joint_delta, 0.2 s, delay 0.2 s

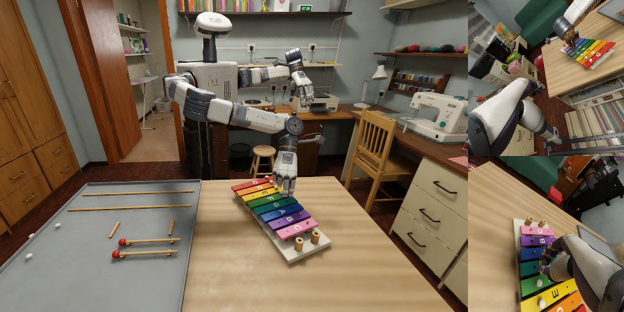R joints 89 20 -106 72 59 -89 115, 672 -174 93, 0 0 -100, 53 -85 0, 6, tips 15 36 125, 24 58 125, 6 56 126, -10 43 56, -22 42 51. L joints 98 68 -75 129 -94 75 -144, 451 201 308, 0 0 -100, -88 48 0, 96, tips 15 12 123, 21 -106 124, 4 -106 125, -13 -107 122, -28 -104 102. Torso joints 707. Base. Camera 974 -718 533, -65 62 -45, 69 72 -1

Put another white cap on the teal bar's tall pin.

R488493499489491509504494t500509497i499495499m500496498r500500500l500500500 L500500500500500499500500 B500500500
